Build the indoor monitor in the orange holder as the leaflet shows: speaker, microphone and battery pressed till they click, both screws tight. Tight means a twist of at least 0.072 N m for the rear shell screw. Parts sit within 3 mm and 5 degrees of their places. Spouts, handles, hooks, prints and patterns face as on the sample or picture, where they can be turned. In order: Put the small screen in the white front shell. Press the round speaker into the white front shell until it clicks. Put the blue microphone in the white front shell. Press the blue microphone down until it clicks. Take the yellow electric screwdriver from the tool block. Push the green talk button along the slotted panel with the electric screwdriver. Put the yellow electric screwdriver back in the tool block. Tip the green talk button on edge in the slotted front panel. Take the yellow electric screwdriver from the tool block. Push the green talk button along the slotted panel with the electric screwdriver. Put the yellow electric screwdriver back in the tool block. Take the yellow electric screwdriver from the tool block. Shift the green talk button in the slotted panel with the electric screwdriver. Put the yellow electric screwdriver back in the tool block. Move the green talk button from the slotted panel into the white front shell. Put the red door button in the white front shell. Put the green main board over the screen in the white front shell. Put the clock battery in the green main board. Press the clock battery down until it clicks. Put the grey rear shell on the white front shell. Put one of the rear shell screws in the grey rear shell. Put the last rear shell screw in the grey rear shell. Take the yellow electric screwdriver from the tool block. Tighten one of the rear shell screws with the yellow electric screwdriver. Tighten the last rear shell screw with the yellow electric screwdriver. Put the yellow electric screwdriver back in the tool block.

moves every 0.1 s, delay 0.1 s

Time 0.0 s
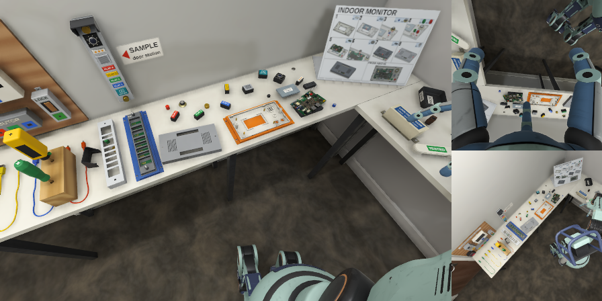C558 R623592310499600499400499500142t500418647i571541647m429541647e560505255

hold
B504501504
B513505515
B526511529
B538516542
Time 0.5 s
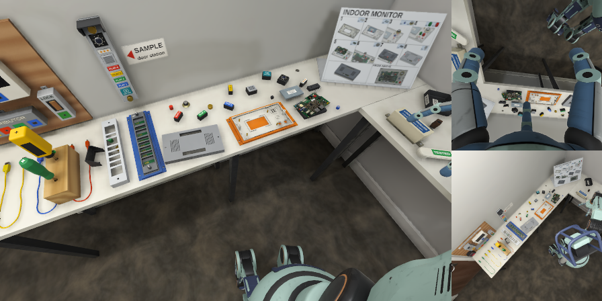C558 R622592311499600500400499500142t500418647i571541647m429541647e560506256

B548520553
B553522559
B556524562
B556524562
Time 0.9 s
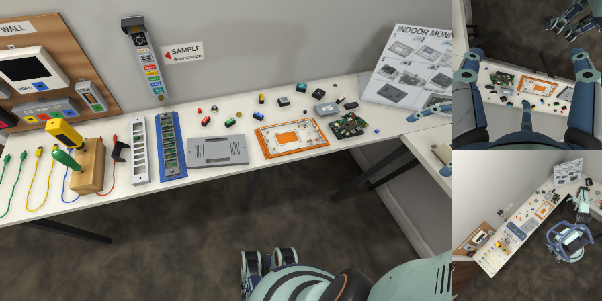C558 R622593310499600499400499500142t500418647i571541647m429541647e560505255

B552522558
B545519550
B536515540
B524510527
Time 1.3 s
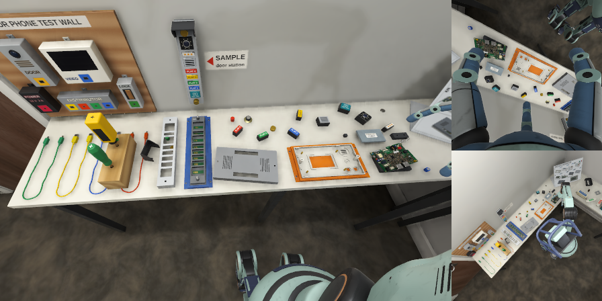C559 R622593310500600499400500500142t500418647i571541647m429541647e560505254

B510504512
hold
hold
hold
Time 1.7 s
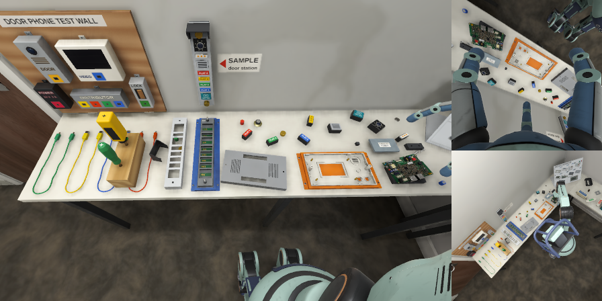C558 R622592310499600499400499500142t500418647i571541647m429541647e560505256

hold
hold
hold
R502503502t500503500i497498500m503498500
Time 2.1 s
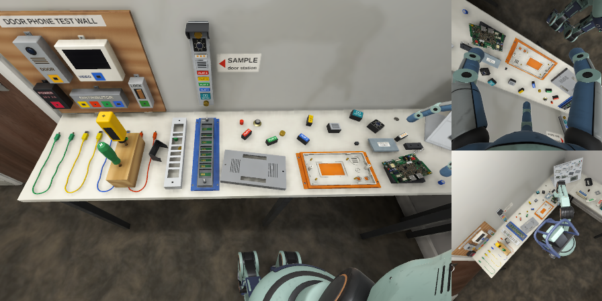C559 R622592310499600499400499500142t500418647i571541647m429541647e560505255

R505508506t500512500i490494500m510494500
R509515512i490494500m510494500
R513521517t500510499i491495499m509495499
R518528523t500506500i491495500m509495500
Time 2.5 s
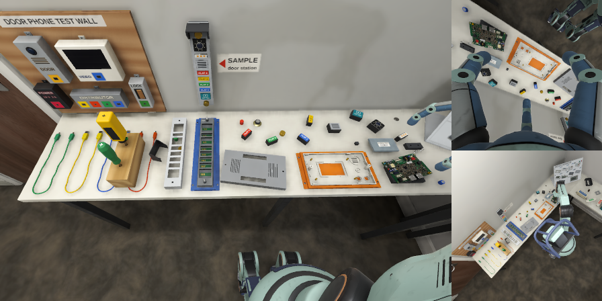C558 R626599315499600499400499500122t500431647i560534647m440534647e566508260

R521533527t500505500i490495500m510495500
R522536529t500505500i490494500m510494500
R522536529t500507500i490494500m510494500
R522537529t500508500i490494500m510494500
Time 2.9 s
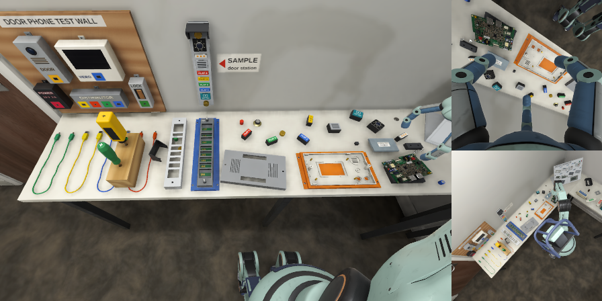C558 R635613327499600499400499500099t500438647i548528647m452528647e578516273

R523537529t500508500i496498500m504498500
R523536529t500508500i496498500m504498500
R522536530t500509500
R522536529502500499500t500499500i495497499m505497499
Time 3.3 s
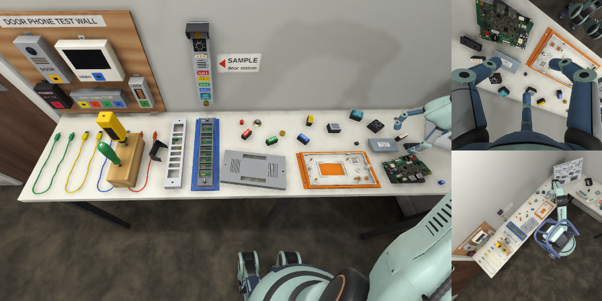C558 R645629339499600499400499500083t500449647i542524647m458524647e590529285

R523537529t500511499i481489496m519489496
R522536528t500505499i495497499m505497499
R520536527t500503500i505503501m495503501
R516533522
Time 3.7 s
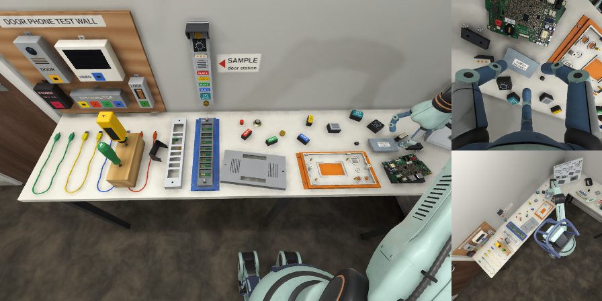C558 R655646351499600499400499500067t500455646i534520646m466520646e600547295

R512529515
R507521508
R502513503
R500506501
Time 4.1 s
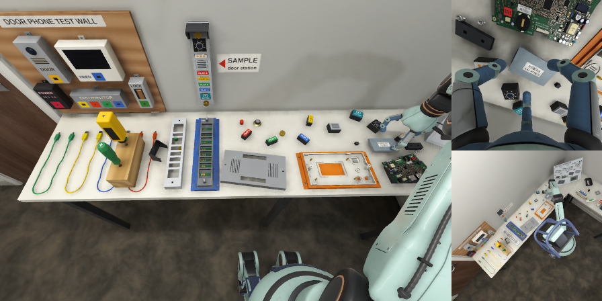C558 R658655356499600500400499500077t500453647i540523647m460523647e603557298

hold
hold
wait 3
R500504498
R499508497
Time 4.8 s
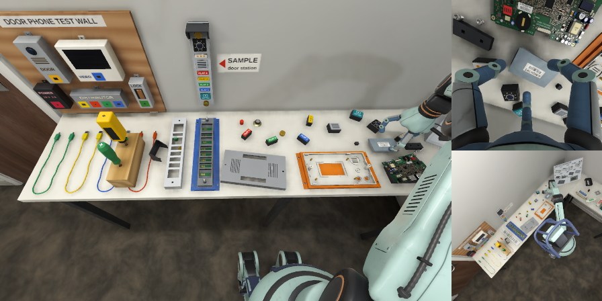C558 R658656356500600500400500500078t500453647i541524647m459524647e604557298

R499512498
R500515499
R500513500
R500510500
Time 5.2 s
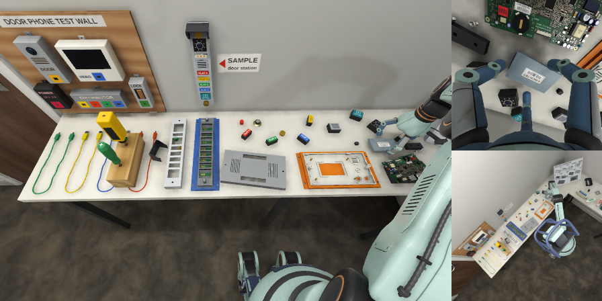C558 R658661355500600500400500500078t500453647i541524647m459524647e604559299

R500505500
hold
hold
Rt500505500i496497500m504497500
hold
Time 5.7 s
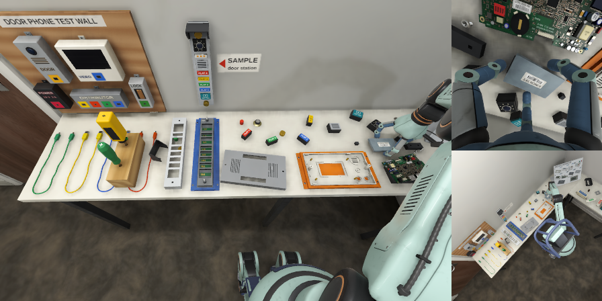C558 R658663355500600500400500500077t500453647i541523647m459523647e604560299

Rt500505500i496497500m504497500
Rt500505500i495498500m505498500
Rt500505500i495498500m505498500
Rt500503499i496498499m505498499
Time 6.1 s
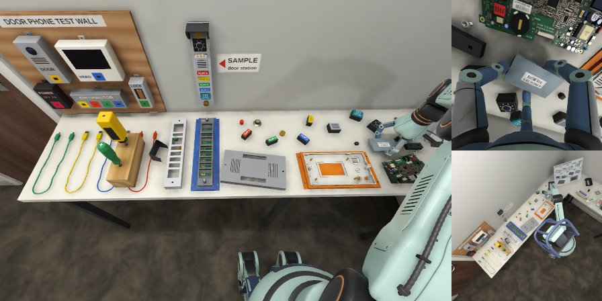C558 R658663355500600500400500500066t500460647i536520647m464521647e604560299

Rt500505499i493496498m507496498
hold
hold
R500495500
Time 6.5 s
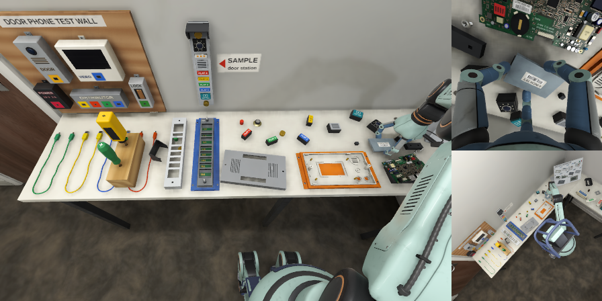C558 R658663355500600500400500500064t500461647i535520646m465520646e604560299

R500489500
R499478499
R495470498
R479475491499500500500
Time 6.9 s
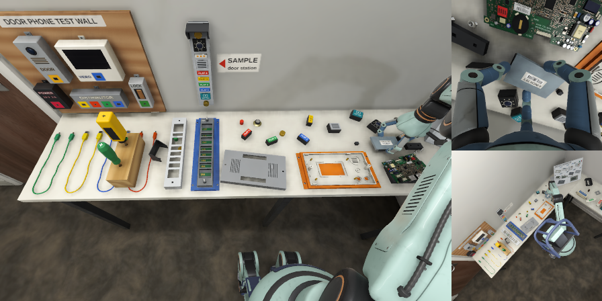C558 R658656355500600500400500500064t500461647i535520646m465520646e602554298

R462484484
R453491480
R451497479
R451500479
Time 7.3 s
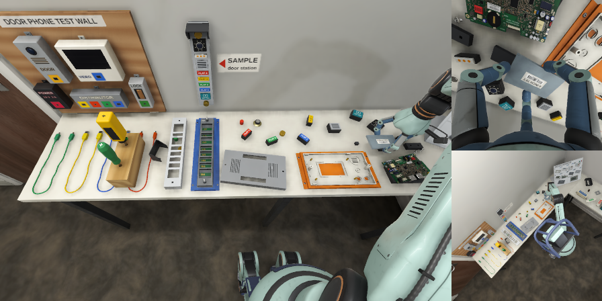C558 R641650348500600500400500500064t500461647i535520646m465520646e591538293

R451500479
R450500478
R450501478
R451503479
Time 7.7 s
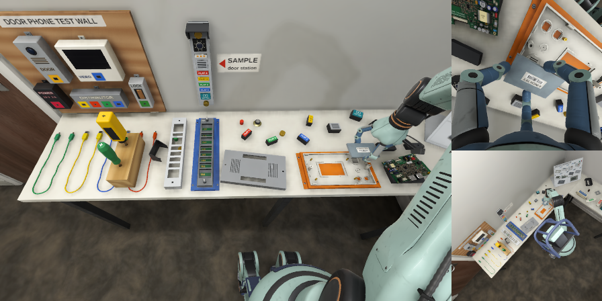C558 R619650338501600500400501500064t500461647i535520646m465520646e579526288

R455508481
R467518486
R482527493
R493524497
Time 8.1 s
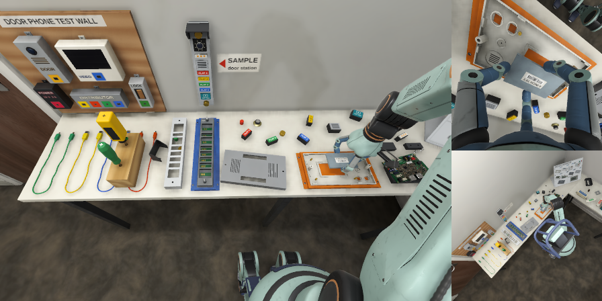C558 R603656331501600500400501500064t500461647i535520646m465520646e574525288

R499516499
R500507500
hold
hold
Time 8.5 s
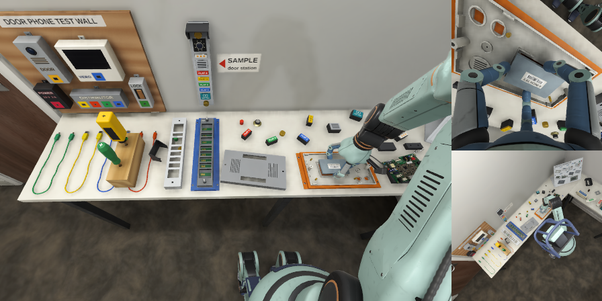C558 R602662331500600499400500500064t500461647i535520646m465520646e575527290

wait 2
R500501499501499500500
R499503498
R499504498501499500500
R500504499
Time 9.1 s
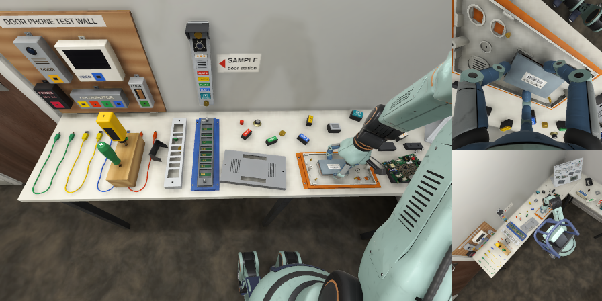C558 R601663331500600500400500499064t500461647i535520646m465520646e575527290

R500503499
R500503500
hold
hold
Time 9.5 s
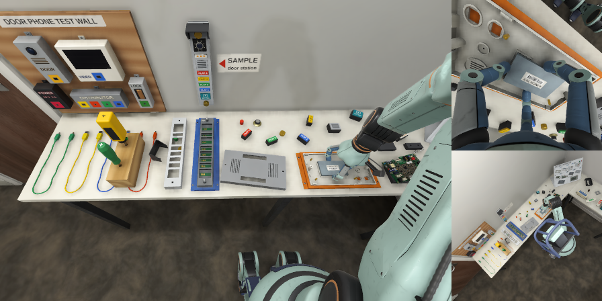C558 R601664330500600501400500498064t500461647i535520646m465520646e575528291

R500501500t500503499i495498499m505498499
Rt500501500i498499500m502499500
Rt500499500i501501500m499501500
Rt500497500i503502500m497502500
Rt500496500i504502500m497502500
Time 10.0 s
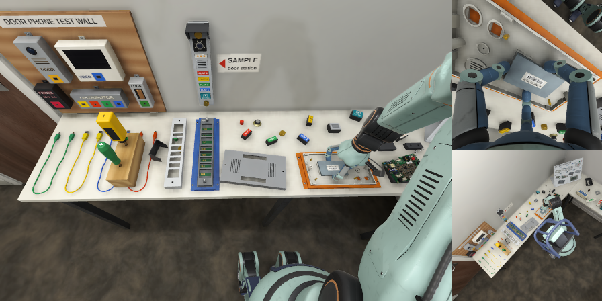C558 R601664330500600501400500498067t500459647i536520646m463521647e575528291

Rt500497500
Rm499500500
hold
hold
Ri503502501
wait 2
R500496500i503502501
R500489500
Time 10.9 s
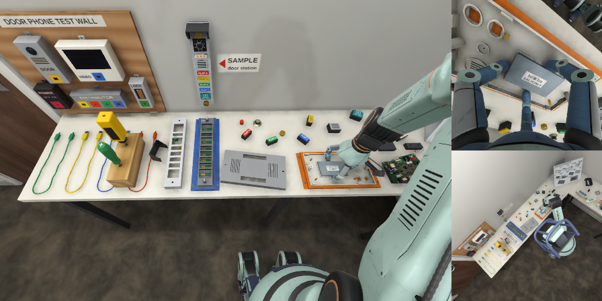C558 R601664330500600501400500498071t500456647i538522646m461521647e575528291

R499477501t500499500i499500500
R495469503t500506500i495497500m506498500
R482472513500498500500t500512500i490494500m511495500
R469481525500496500500t500512500i489494500m511495500
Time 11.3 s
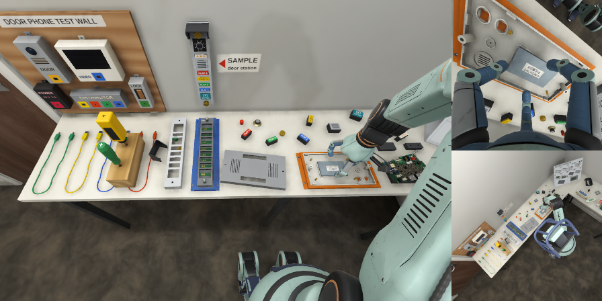C558 R599654332500600501400500498067t500459647i538521647m464521647e570522286

R461491532499495500500t500512500i489494500m510494500
R459497533500496500500t500505500i489494500m509494500
R458500533500496501500t500505500i495497500m504497500
R457500534500495501500t500504500i495497500m504498500
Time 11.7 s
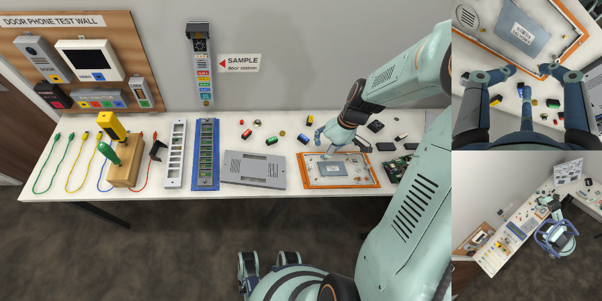C559 R585650343501600500400501492042t500472647i526515647m475514647e565522288

R457500534500495501500t500504499i496498498m504498498
R457500534501495501500t500501500i499499500m501500500
R457500533501495500500t500503499i495497498m504498499
R457500533500496500500t500499500i501500500m499501500
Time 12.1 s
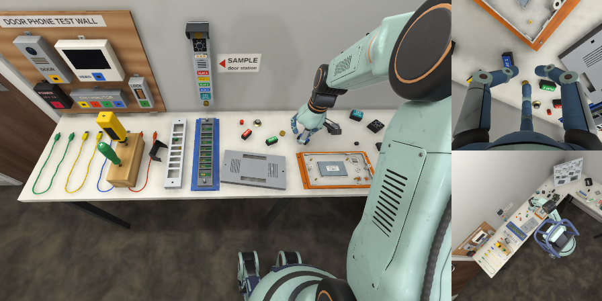C558 R565650360500600500401500484032t500476646i521512646m479512646e555529297

R458500533500496501500t500503499i496498499m503498499
R458500534501495501500t500499501i501501501m499500501
R458501534501495501500
R459503532500496500500
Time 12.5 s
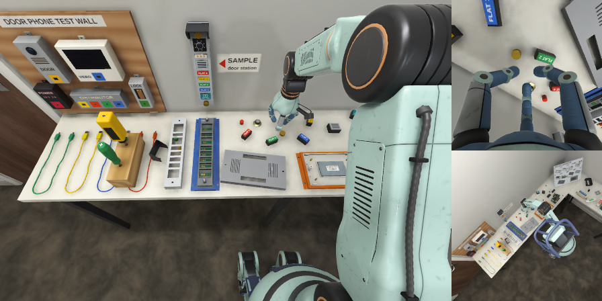C558 R546650375500600500403500477030t500477646i519511646m480511646e547538305

R468511525500496500500
R478519518
R488519509501499501500
R497513503
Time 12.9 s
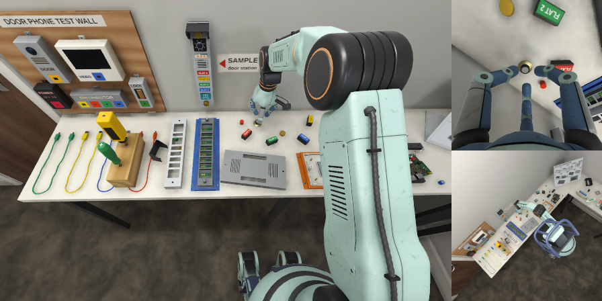C558 R534655384501600499404500473031t500476647i520512646m479512647e543547311

R500507500
hold
hold
hold
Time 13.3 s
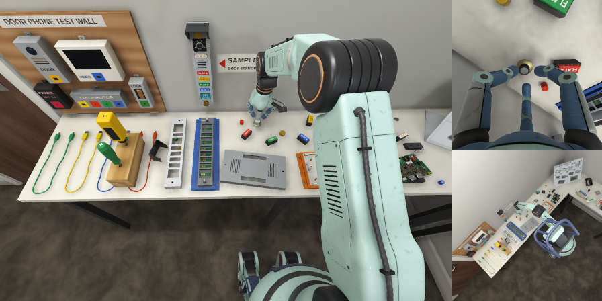C558 R533658385500600500404500472031t500476647i520512647m479512647e542549312

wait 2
R501503502
R502507503
R503511502
R502512502
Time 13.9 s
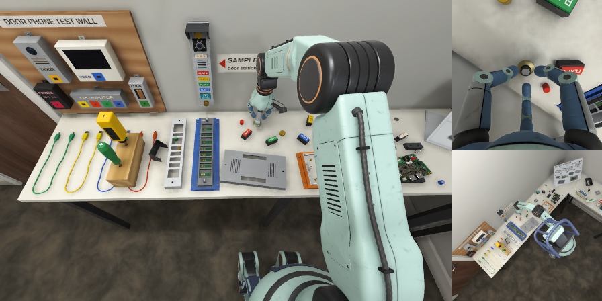C558 R534660386500600500404500472031t500476647i520512646m479512647e542550313

R501511501
R500508500
R500505500
hold
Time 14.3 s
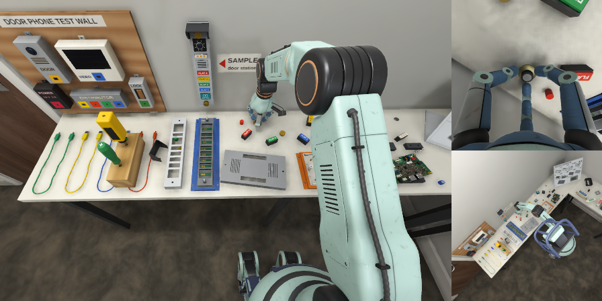C558 R534665386500600500404500472031t500476647i520512647m479512647e543553315

R500500500
Rt500506500i496498500m505498500
hold
Rt500506500i496497500m505497500
Rt500506500i496497500m505497500
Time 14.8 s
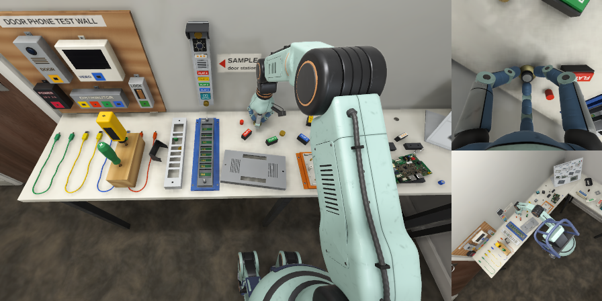C558 R534665386500600500404500472025t500480647i518511647m482511647e543553315

Rt500506500i496497500m505497500
Rt500501499i499500499m501499499
Rt500504498i495497497m505497497
Rt500507496i491495495m509494495
